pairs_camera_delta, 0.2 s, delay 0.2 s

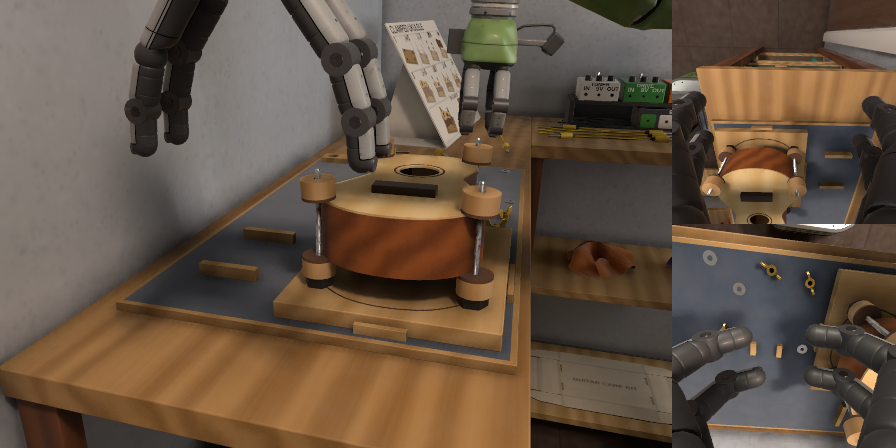R 192 -122 796, -4 94 35, -17 34 -93, 37, tips 18 -30 132, 18 23 131, -18 23 131, -18 -23 131. L -48 -55 365, 1 94 34, -95 -10 29, 126, tips 18 71 147, 18 -71 147, -18 -71 147, -18 71 147. Base. Camera 293, 0 -94 -34

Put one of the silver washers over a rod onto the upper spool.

R: position x=+7 y=+25 z=+38 rotation rx=+0.3 ry=+2.5 rz=+2.2 grip=-10 thumb thumb_x=+0 thumb_y=+7 thumb_z=-1 index index_x=+0 index_y=-2 index_z=+0 middle middle_x=+0 middle_y=-2 middle_z=+0 ring ring_x=+0 ring_y=+2 ring_z=+0 | L: position x=+0 y=+0 z=+0 grip=-1 thumb thumb_x=+0 thumb_y=+0 thumb_z=+0 index index_x=+0 index_y=+0 index_z=+0 middle middle_x=+0 middle_y=+0 middle_z=+0 ring ring_x=+0 ring_y=-1 ring_z=+0 | base forward=+0 left=+0 turn_left=+0.0
